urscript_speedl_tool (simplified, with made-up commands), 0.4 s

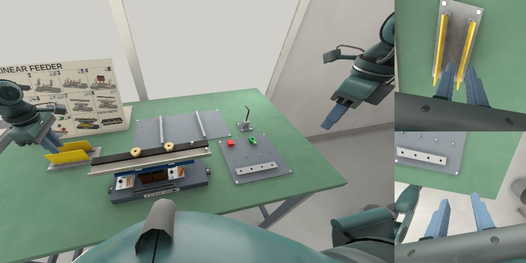R 345 256 295, -1 100 -1, 80 1 59, 34. L -473 396 321, 0 100 0, 19 0 -98, 18. Base. Head -11 45. Camera 488, 0 71 71, 100 0 0

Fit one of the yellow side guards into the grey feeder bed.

right: speedl(in_tool([0.000, 0.000, 0.000, 0.00, 0.00, 0.00]), a=5)
right: rq_move(177)
left: speedl(in_tool([0.002, 0.011, 0.028, 0.00, 0.00, -0.02]), a=5)
left: rq_move(212)
set_base([0.000, 0.000, 0.000])
set_head([0.00, 0.00])
